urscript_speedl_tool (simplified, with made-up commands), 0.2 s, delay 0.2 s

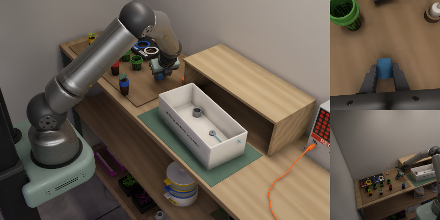R -19 896 1334, -20 86 47, 92 1 38, 27. Base. Camera 921, 0 63 78, 100 0 0

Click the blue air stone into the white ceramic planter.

speedl(in_tool([0.016, 0.001, -0.026, -0.03, -0.08, -0.01]), a=5)
rq_move(255)
set_base([0.000, 0.000, 0.00])
